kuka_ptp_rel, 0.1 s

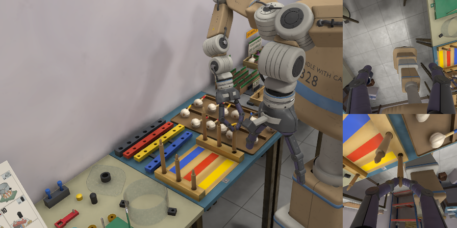R joints 68 108 -123 135 -30 -4 -66, 114 -352 148, 13 45 -88, -96 27 0, 3, tips 0 -9 146, 0 11 146. L joints 133 0 -117 80 -72 46 -102, 399 92 429, 0 0 -100, 0 -100 0, 126, tips 0 75 146, 0 -74 147. Torso joints 634. Base. Camera 917 537 994, -43 -72 -54, -82 56 -8

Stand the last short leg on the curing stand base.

R: PTP_REL {A1 -0.07, A2 -0.68, A3 -0.57, A4 -0.64, A5 0.60, A6 0.06, A7 -0.10}
R: GRIP(0.0)
